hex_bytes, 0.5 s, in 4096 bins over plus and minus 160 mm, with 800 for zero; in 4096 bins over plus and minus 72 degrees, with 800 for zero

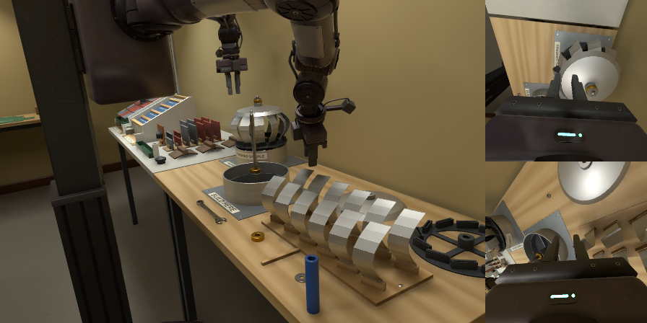R 152 266 878, 6 89 45, 10 44 -89, 28. L -44 134 1393, 0 100 -1, 89 0 46, 22. Base. Camera 1183, -2 29 96, 100 8 0

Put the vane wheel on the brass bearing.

B28B507F270081BBF0BE67FC7FE7FE800800800CDD800800800
